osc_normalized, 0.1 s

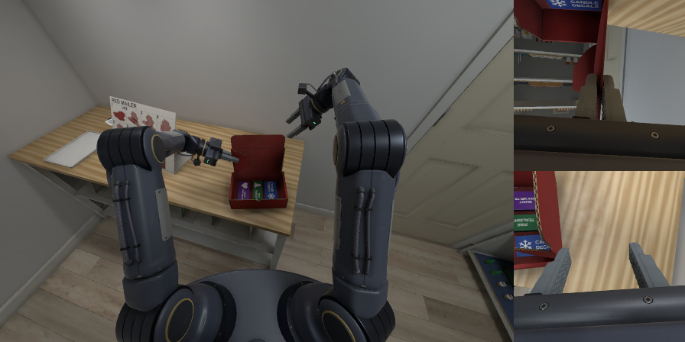R 621 -132 276, 20 55 -81, 97 -2 23, 65. L 562 86 164, 0 -91 -42, 100 -2 3, 6. Base. Head 0 49. Camera 52 0 669, 66 0 -75, 0 -100 0

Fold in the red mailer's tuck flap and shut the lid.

[0.015, 0.124, 0.029, -0.028, -0.008, -0.005, -0.18, 0.000, 0.000, 0.000, 0.000, 0.000, 0.000, 0.99, 0.000, 0.000, 0.000, 0.000, 0.000]
